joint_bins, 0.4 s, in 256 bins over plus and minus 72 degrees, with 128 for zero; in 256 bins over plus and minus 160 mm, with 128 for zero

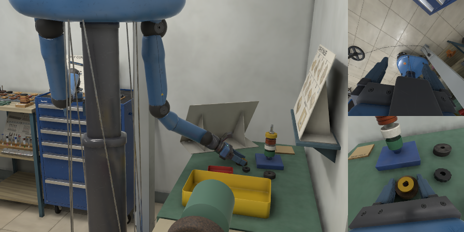R joints 70 -1 62 -81 -29 -82, 135 -674 841, -20 -85 -49, -97 23 0, 57. L joints -2 15 93 0 -108 2, 523 199 998, 0 0 -100, 0 -100 0, 94. Torso joints 838. Base. Camera -1531 -89 1568, 95 -13 -28, -13 -99 2

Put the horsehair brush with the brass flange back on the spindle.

128 126 133 134 127 122 133 128 128 128 128 128 128 255 128 128 128 128
